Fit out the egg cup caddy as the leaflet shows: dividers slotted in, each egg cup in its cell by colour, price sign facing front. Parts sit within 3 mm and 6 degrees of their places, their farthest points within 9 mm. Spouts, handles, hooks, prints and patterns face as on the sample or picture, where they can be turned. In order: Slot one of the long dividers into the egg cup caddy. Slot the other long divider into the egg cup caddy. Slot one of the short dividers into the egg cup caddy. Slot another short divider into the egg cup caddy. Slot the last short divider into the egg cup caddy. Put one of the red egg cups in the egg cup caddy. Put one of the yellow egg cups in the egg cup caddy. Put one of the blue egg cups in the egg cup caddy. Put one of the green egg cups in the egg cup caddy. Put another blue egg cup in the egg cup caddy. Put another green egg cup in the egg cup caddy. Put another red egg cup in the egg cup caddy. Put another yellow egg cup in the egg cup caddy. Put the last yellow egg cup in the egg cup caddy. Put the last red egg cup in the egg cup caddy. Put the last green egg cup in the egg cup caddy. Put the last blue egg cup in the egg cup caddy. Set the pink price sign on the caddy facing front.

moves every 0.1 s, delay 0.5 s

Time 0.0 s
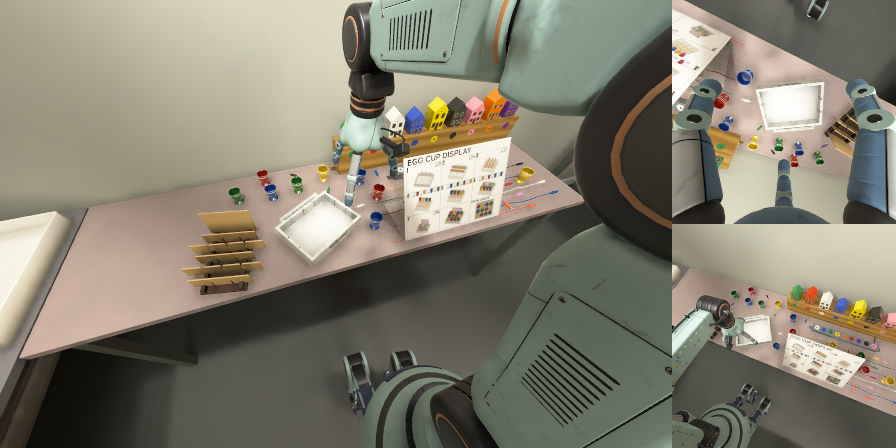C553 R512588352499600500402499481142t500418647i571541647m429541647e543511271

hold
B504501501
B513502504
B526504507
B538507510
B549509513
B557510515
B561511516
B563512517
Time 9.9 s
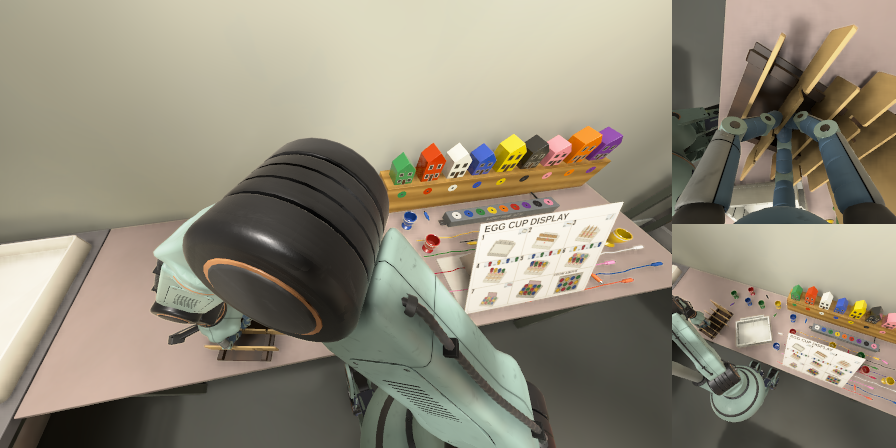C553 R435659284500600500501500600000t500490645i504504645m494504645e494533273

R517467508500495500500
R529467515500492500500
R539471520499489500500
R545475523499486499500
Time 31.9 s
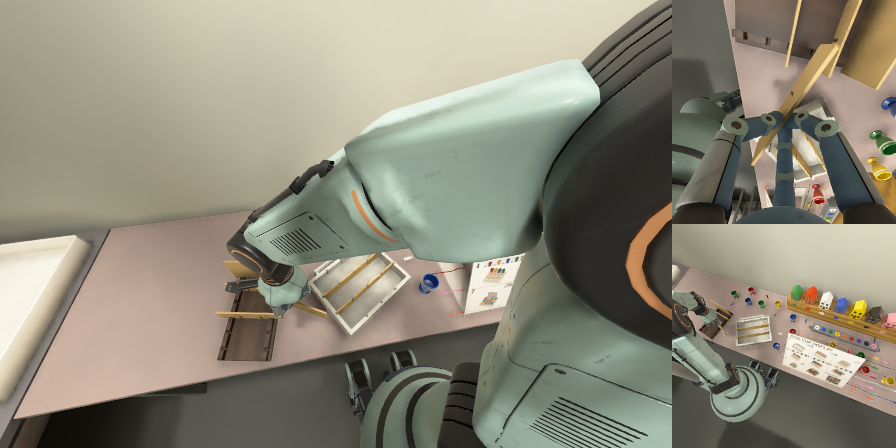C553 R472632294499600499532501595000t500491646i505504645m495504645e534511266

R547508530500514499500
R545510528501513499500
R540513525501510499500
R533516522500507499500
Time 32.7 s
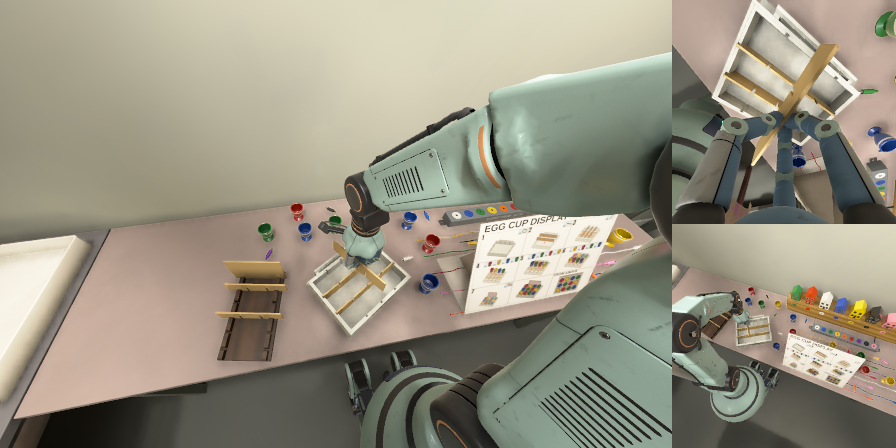C553 R516633321499600499571501571000t500491646i505504645m495504645e545509265

R501507501
R500503500501500500500
hold
hold
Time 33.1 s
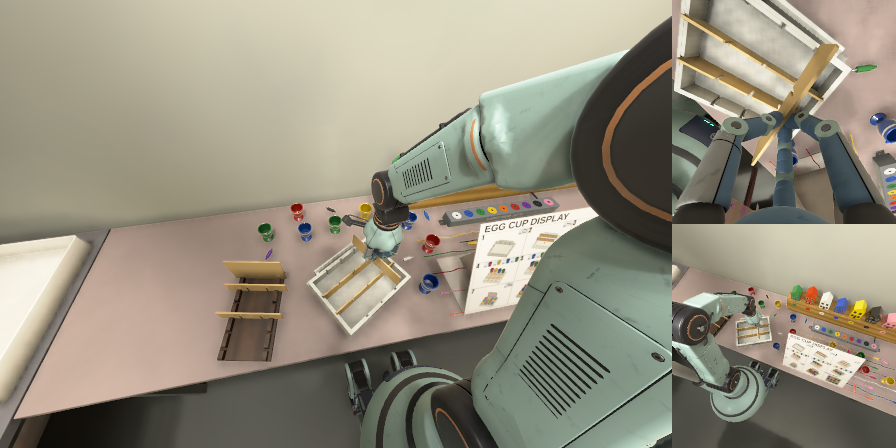C553 R527640329499600499575501566000t500491646i505504645m495504645e544512273

hold
R500506501
R500512501500501500500
R500514500
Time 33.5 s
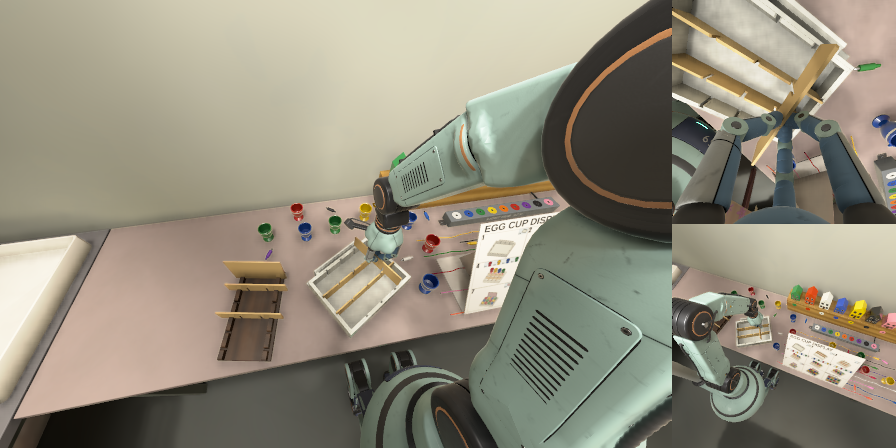C553 R528643329500600500575501566000t500491646i505504645m495504645e543513276

R500513500
R500511499
R500509499
R500507500i467479466
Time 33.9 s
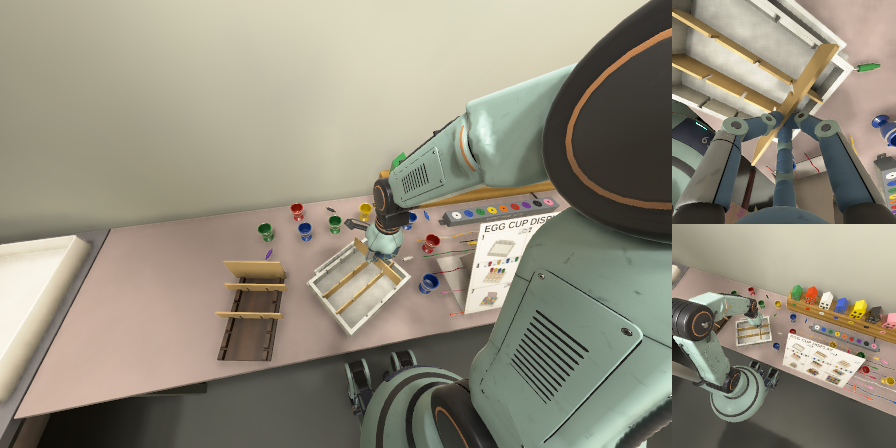C553 R528644330499600500575500566000t500491646i505504645m495504645e543513277

R500506500
R500505500
R500504500
hold
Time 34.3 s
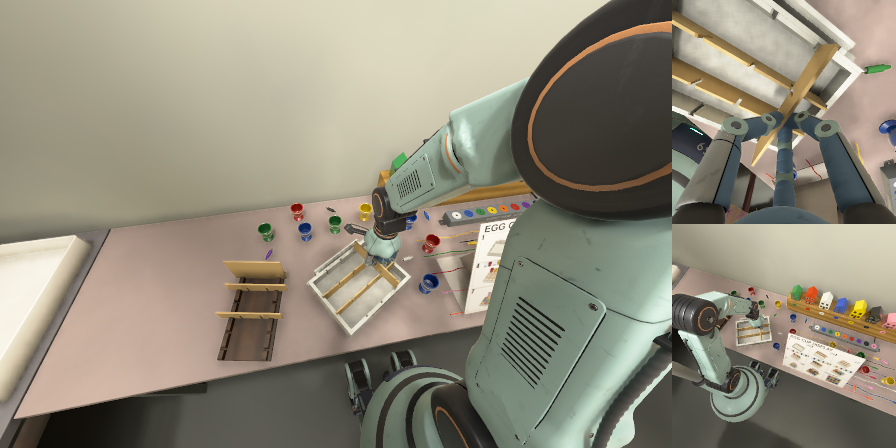C553 R528649330500600500576500565000t500491646i505504645m495504645e542515281

hold
hold
R500506500
R500511500
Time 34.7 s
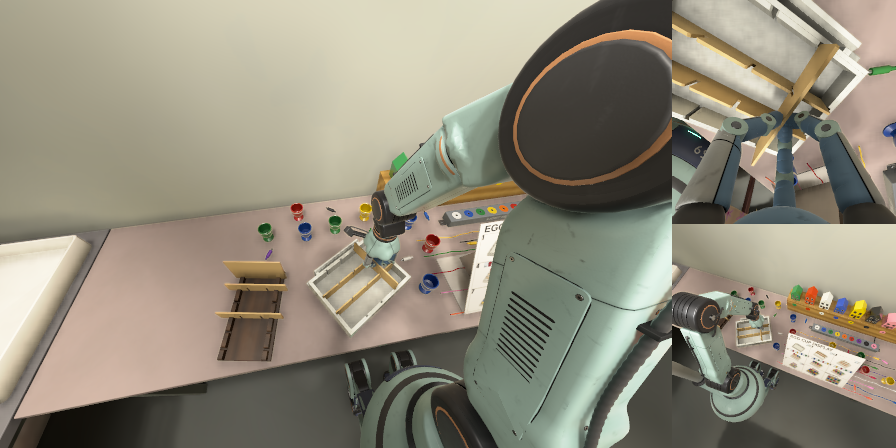C553 R528652330499600500576500565000t500491645i505504645m495504645e542516283

R500514500
R500515500
R500513499
R500509499
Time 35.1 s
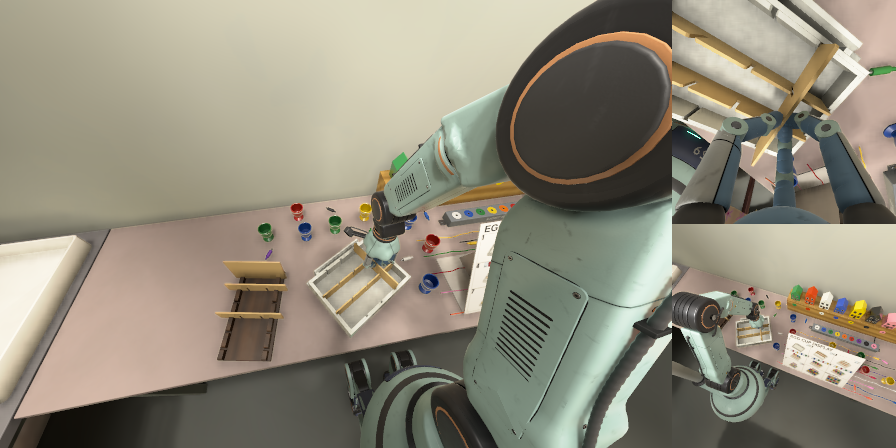C553 R528653330499600500576500565000t500491645i505504645m495504645e541517283

R500506500
R500505500
hold
hold
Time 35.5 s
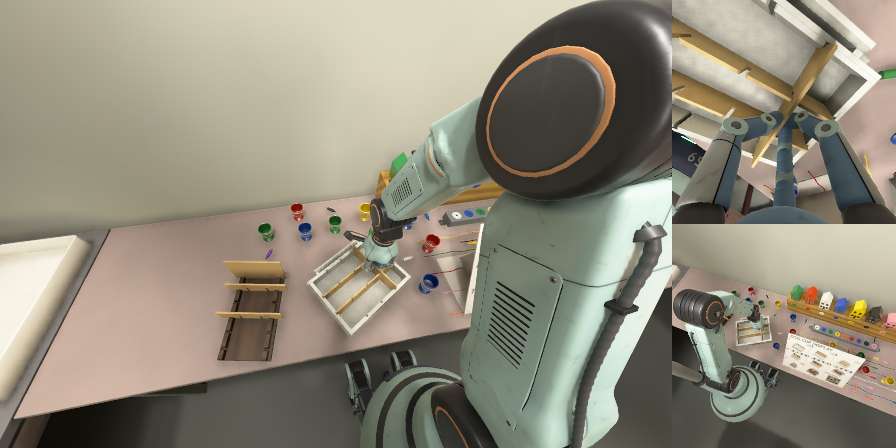C553 R528658330500600500576500565000t500491645i505504645m495504645e540519287

R500502500t500525483i471482472m529482473
Rt500511494i486491491m514492491
Rt500499500i501500500m499500500
R500501500t500497500i502501500m498501500
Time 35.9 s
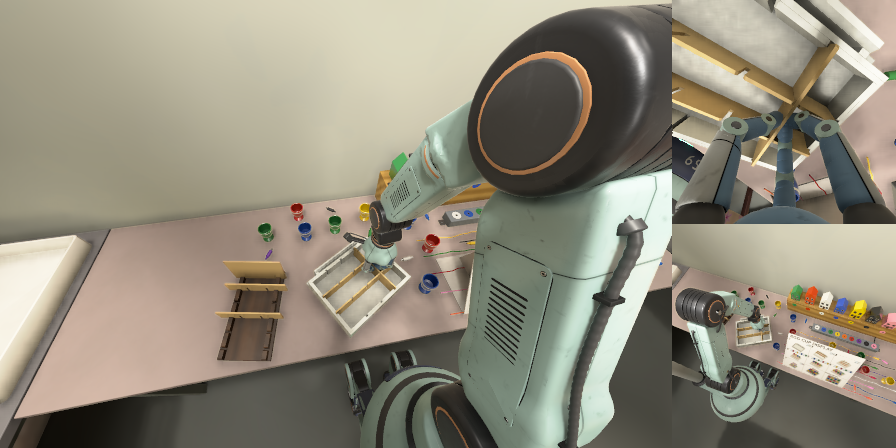C553 R528659330500600500576500565000t500491645i505504645m495504645e540520289

R500496500t500496500i504502500m496502500
R500489500t500487500i512506500m487506500
R499479500t500486500i513506500m487506500
R496471499500499500500t500492501m489505501
R486467494499496500500m495502501
R474467489499493500500i502501501
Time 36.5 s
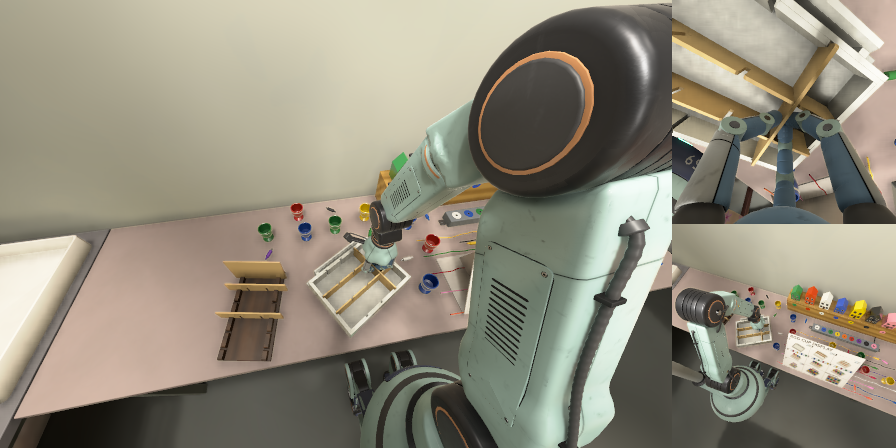C553 R528659329500600500576500565004t500488646i507506646m494506646e540520289

R462476484500489500500
R453485481500486500500
R449493480500484500500
R448498480500484500500
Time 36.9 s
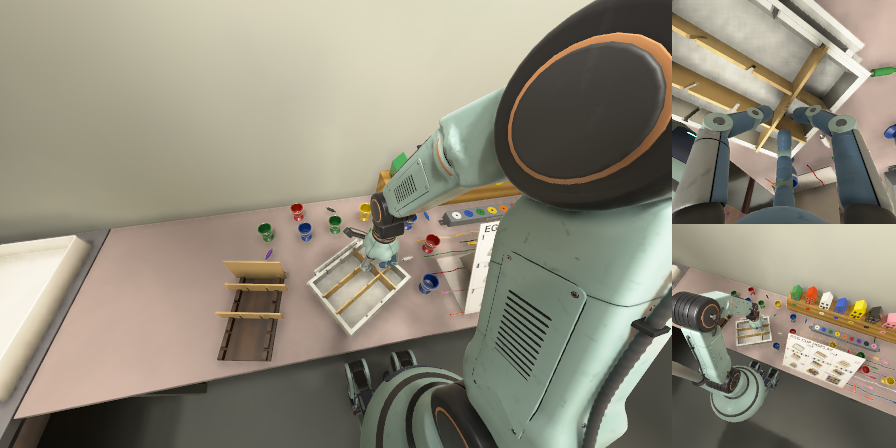C553 R527651329499600500575500566029t500475646i518511646m482511646e542516282

R447502480499484500500
R447505480499484501500
R446506480499483501500
R446507479499483501500
